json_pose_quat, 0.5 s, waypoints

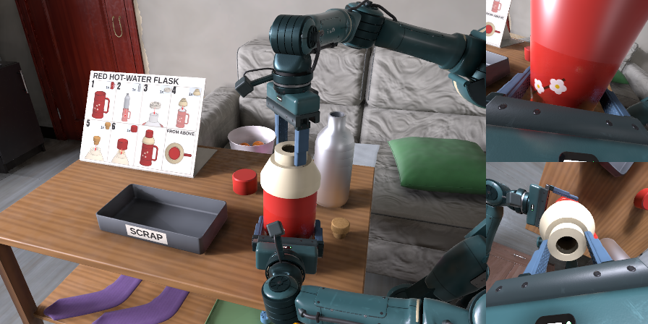R 525 -29 266, 0 0 -100, 36 -93 0, 60. L 524 -32 90, -18 -98 -6, -98 18 -1, 105. Base. Camera 620 603 596, -1 -88 -48, -100 3 -4
{"right": {"position": [0.525, -0.029, 0.266], "rotation": [0.001, -0.983, -0.181, 0.002], "gripper": 0.060}, "left": {"position": [0.524, -0.032, 0.090], "rotation": [0.527, 0.462, -0.560, 0.441], "gripper": 0.105}, "base": [0.000, 0.000, 0.000]}

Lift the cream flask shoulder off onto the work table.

{"right": {"position": [0.525, -0.032, 0.331], "rotation": [0.001, -0.973, -0.230, 0.002], "gripper": 0.051}, "left": {"position": [0.525, -0.032, 0.090], "rotation": [0.527, 0.463, -0.561, 0.441], "gripper": 0.095}}
